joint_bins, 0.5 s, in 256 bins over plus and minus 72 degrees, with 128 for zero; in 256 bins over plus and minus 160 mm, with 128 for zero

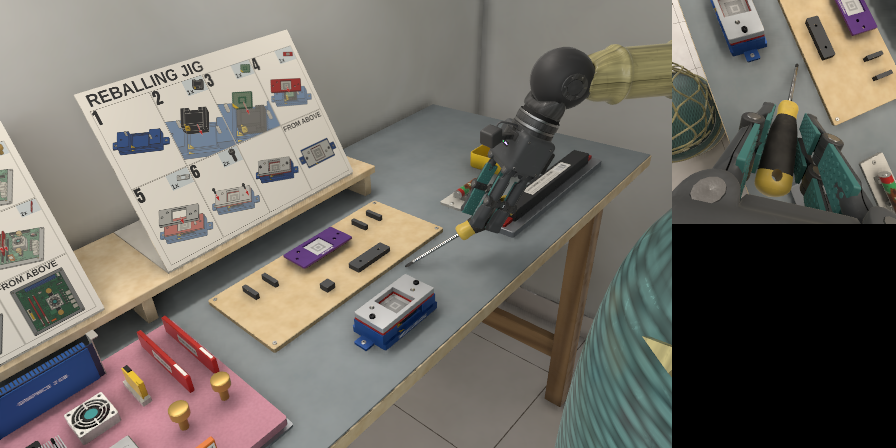R joints 120 79 69 138 102 65 -2, 530 -246 87, 23 39 -89, 87 -50 0, 31. Torso joints 464. Camera 32 380 570, 70 -48 -53, -60 -79 -9

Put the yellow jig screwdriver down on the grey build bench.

122 134 121 131 117 122 125 52 128
